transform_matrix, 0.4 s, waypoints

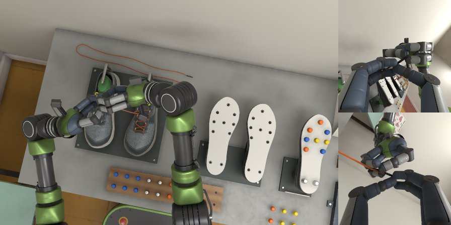R 617 174 434, -33 94 -10, -59 -12 80, 0, tips 0 -5 128, 12 5 131, -12 4 130. L 618 156 402, 63 -77 11, -59 -38 72, 0, tips 0 5 130, 12 -4 131, -12 -4 131. Base. Camera 489 -66 1452, 13 4 -99, 19 -98 -1
right matrix: -0.733 -0.593 -0.333 0.617 -0.327 -0.123 0.937 0.174 -0.597 0.796 -0.104 0.434; gripper: 0.000; thumb: 0.000 -0.005 0.128; index: 0.012 0.005 0.131; middle: -0.012 0.004 0.130
left matrix: 0.509 -0.586 0.630 0.618 0.518 -0.376 -0.768 0.156 0.687 0.718 0.113 0.402; gripper: 0.000; thumb: 0.000 0.005 0.130; index: 0.012 -0.004 0.131; middle: -0.012 -0.004 0.131
base: 0.000 0.000 0.000

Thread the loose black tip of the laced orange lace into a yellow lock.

right thumb: 0.000 -0.004 0.128; index: 0.012 0.004 0.130; middle: -0.012 0.003 0.130
left matrix: 0.509 -0.586 0.630 0.618 0.518 -0.376 -0.768 0.155 0.687 0.718 0.112 0.402; gripper: 0.005; thumb: 0.000 0.012 0.130; index: 0.012 -0.011 0.131; middle: -0.012 -0.010 0.131
